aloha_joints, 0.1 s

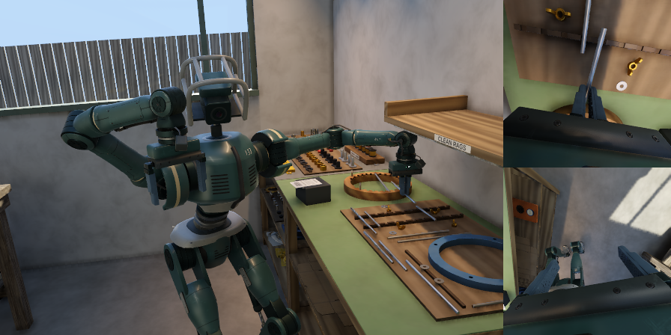R joints -14 133 38 94 -47 101 -152, 383 -323 315, 0 0 -100, 0 -100 0, 110. L joints 100 91 -95 82 -92 95 -42, 359 605 62, 0 2 -100, -56 -83 -1, 7. Torso joints 317. Base. Camera 1203 -693 623, -78 55 -28, 59 80 -7
[1.744, 1.582, -1.651, 1.440, -1.602, 1.661, -0.733, 0.06, -0.249, 2.319, 0.659, 1.637, -0.814, 1.768, -2.648, 1.00, 0.317, 0.000, 0.000, 0.000]

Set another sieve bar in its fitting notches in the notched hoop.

[1.740, 1.695, -1.613, 1.439, -1.631, 1.693, -0.875, 0.00, -0.249, 2.318, 0.659, 1.638, -0.814, 1.767, -2.647, 1.00, 0.317, 0.000, 0.000, 0.000]
